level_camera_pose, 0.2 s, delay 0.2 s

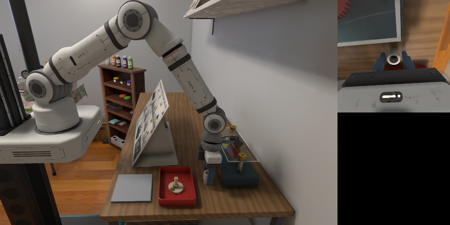R 146 490 572, -1 100 0, 1 0 -100, 44. Base. Camera 1324, 0 39 92, 100 -1 0
R537622393499600500501500400044 B500500500

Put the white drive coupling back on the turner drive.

R537622393499600500501500400001
